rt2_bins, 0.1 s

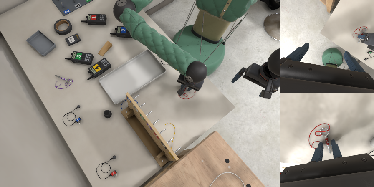R 746 83 20, -9 -1 -100, 7 -100 0, 26. L 697 298 202, 0 0 -100, 0 -100 0, 110. Camera 1172 72 916, -28 -18 -94, -53 85 0

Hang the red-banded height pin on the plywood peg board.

0 128 128 128 128 128 128 195 128 128 128 128 128 128 0
